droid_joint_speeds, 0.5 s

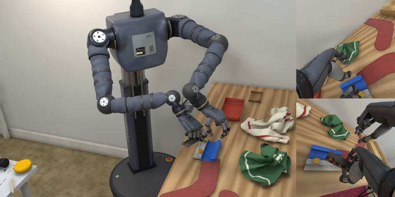R joints 44 13 -65 89 17 -68 46, 561 47 88, 7 3 -100, 93 36 7, 20, tips 16 22 107, 17 70 108, 6 45 63, -10 43 56, -22 42 51. L joints 89 9 -111 69 -123 84 -66, 659 95 163, 4 5 -100, -70 -72 -7, 31, tips 15 -24 125, 24 -69 125, 6 -70 126, -10 -40 66, -21 -40 59. Torso joints 770. Camera 1695 -594 1025, -82 31 -48, 39 92 -7

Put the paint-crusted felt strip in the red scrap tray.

[-0.13, -0.35, -0.10, -0.10, -0.49, -0.43, 0.58, 0.94, 0.000, 0.000, 0.000, 0.000, 0.000, 0.000, 0.000, 0.000, 0.000, 0.000, 0.000, 0.000, 0.000, 0.000, 0.000, 0.00, 0.00, 0.00, -0.01, 0.00, 0.00, 0.00, 0.68, 0.000, 0.000, 0.000, 0.000, 0.000, 0.000, 0.000, 0.000, 0.000, 0.000, 0.000, 0.000, 0.000, 0.000, 0.000, 0.000]
